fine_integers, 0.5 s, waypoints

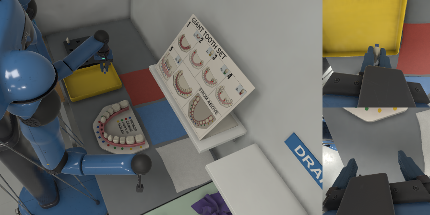R 340 -263 138, 2 36 -93, 100 -5 0, 94. L 378 343 128, 0 1 -100, 99 -17 0, 15. Base. Camera 163 -695 1252, 30 50 -81, 92 -38 10
33978,-26344,13839,-20793,-19701,-3850,9400,37804,34289,12767,-23973,-20208,-93,1464,0,0,0

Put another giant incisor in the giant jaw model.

33954,-26372,13867,-20789,-19695,-3864,9400,31911,15926,12799,-25778,-17972,-28,0,6,16,0
